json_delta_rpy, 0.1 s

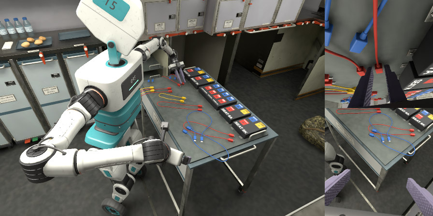R 429 -228 1068, 6 63 -78, 99 -10 0, 128. L 233 669 832, 56 -48 -68, 65 76 0, 26. Base. Camera 556 -713 1728, -26 72 -64, 94 35 1

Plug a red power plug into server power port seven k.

{"left": {"grip": 0.00}}
